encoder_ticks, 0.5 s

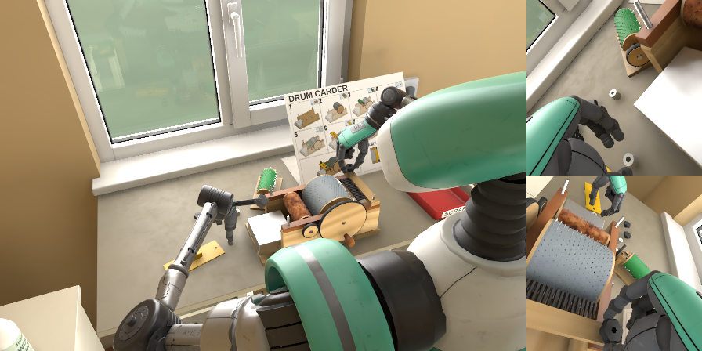R joints 69 31 -53 59 90 -78 -57, 602 -165 986, -1 0 -100, 26 97 -1, 10, tips 7 29 124, 22 64 126, 7 45 71, -10 41 64, -22 41 57. L joints 44 44 -47 93 43 -61 22, 570 204 896, 0 3 -100, -96 27 1, 30, tips 15 -25 124, 23 -69 125, 6 -69 125, -10 -40 66, -21 -39 60. Torso joints 316. Base. Camera -215 330 1655, 77 -23 -59, -32 -95 -5
2837,2398,1445,2715,3077,1160,1398,10,7,29,124,22,64,126,7,45,71,-10,41,64,-22,41,57,2550,2545,1508,3104,2535,1353,2297,30,15,-25,124,23,-69,125,6,-69,125,-10,-40,66,-21,-39,60,316,0,0,2048

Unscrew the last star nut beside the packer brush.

2837,2398,1445,2715,3077,1160,1397,18,8,24,124,22,70,126,7,45,70,-10,41,63,-22,41,57,2550,2545,1508,3104,2535,1353,2297,30,15,-25,124,23,-69,125,6,-69,125,-10,-40,65,-21,-39,60,316,0,0,2048
